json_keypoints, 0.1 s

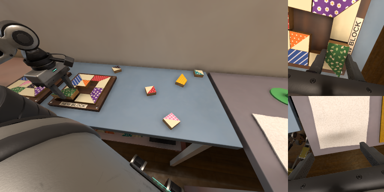R 390 -380 223, 0 0 -100, 44 -90 0, 110. L 177 473 58, 0 0 -100, -92 -40 0, 45. Base. Head 32 48. Camera 107 42 349, 57 35 -74, 53 -85 0
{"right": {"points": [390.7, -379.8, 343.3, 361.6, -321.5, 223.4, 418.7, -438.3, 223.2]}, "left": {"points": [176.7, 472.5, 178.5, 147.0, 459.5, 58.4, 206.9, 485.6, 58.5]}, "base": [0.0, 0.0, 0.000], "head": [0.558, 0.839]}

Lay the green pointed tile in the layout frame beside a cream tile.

{"right": {"points": [390.7, -380.0, 343.0, 361.6, -321.6, 223.1, 418.7, -438.4, 222.9]}, "left": {"points": [176.0, 472.6, 178.0, 151.0, 461.4, 58.0, 201.5, 484.0, 58.1]}}
